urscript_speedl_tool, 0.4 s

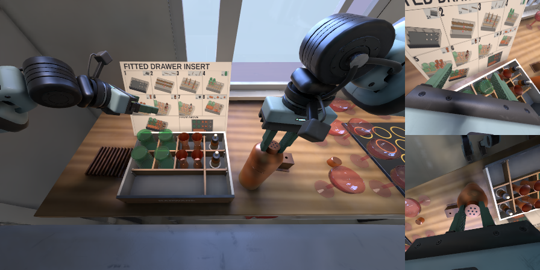R 172 279 182, -3 100 -9, -99 -2 12, 30. L -192 288 355, 44 70 57, 80 -1 -60, 90. Base. Head 0 52. Camera 494, 0 79 62, 100 0 0

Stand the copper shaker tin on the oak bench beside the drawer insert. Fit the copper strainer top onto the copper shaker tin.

speedl(in_tool([0.014, 0.002, 0.015, 0.08, -0.20, -0.44]), a=5) # right
rq_move(255) # right
speedl(in_tool([0.000, 0.000, 0.000, 0.00, 0.00, 0.00]), a=5) # left
rq_move(46) # left
set_base([0.000, 0.000, 0.000])
set_head([0.00, 0.00])
